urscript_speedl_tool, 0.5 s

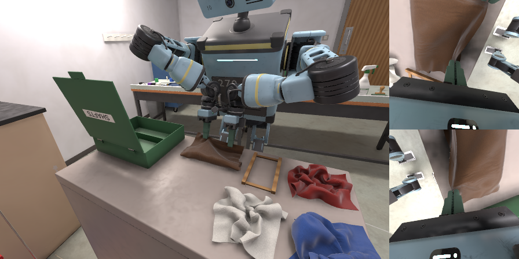R 33 382 716, -13 96 -24, -46 -27 -85, 2. L 131 383 637, -13 96 -24, 46 28 84, 2. Base. Camera 420, -2 44 90, 100 5 0

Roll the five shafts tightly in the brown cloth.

speedl(in_tool([-0.001, -0.001, 0.008, 0.00, 0.00, 0.00]), a=5) # right
rq_move(247) # right
speedl(in_tool([-0.001, -0.001, 0.009, 0.00, 0.00, 0.00]), a=5) # left
rq_move(250) # left
set_base([0.000, 0.000, 0.000])
